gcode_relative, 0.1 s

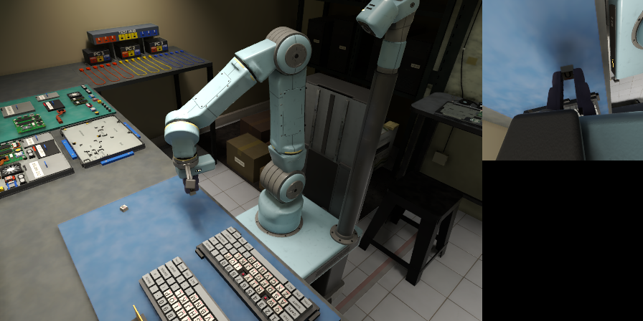R 343 -98 932, -1 0 -100, -98 19 1, 15. Camera 672 555 1508, -52 -65 -56, -78 62 1

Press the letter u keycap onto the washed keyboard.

G91 G1 X2.7 Y20.6 Z-0.3 A-0.1 B0.1 C6.8 S12.0
